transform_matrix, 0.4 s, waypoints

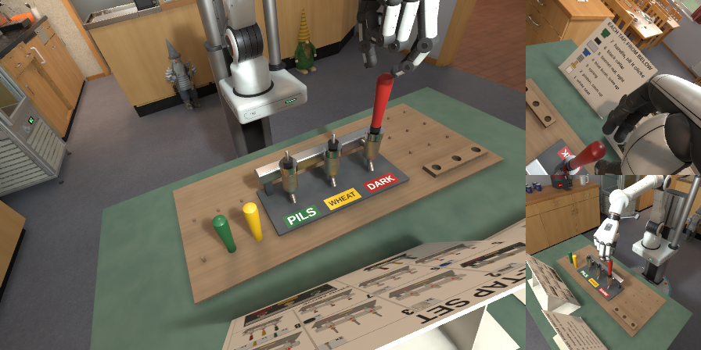R 647 100 308, 1 0 -100, 94 35 1, 38, tips 21 37 177, 34 96 178, 9 96 178, -14 57 93, -31 56 85. Base. Camera 1019 -261 518, -69 16 -70, 36 92 -14
matrix: -0.351 0.936 0.007 0.647 0.937 0.351 0.000 0.100 -0.003 0.007 -1.000 0.308; gripper: 0.038; thumb: 0.021 0.037 0.177; index: 0.034 0.096 0.178; middle: 0.009 0.096 0.178; ring: -0.014 0.057 0.093; little: -0.031 0.056 0.085
base: 0.000 0.000 0.000

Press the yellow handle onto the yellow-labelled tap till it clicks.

matrix: -0.351 0.936 0.000 0.659 0.936 0.351 -0.002 0.020 -0.002 -0.001 -1.000 0.298; index: 0.034 0.097 0.178; middle: 0.009 0.096 0.177; little: -0.030 0.056 0.085
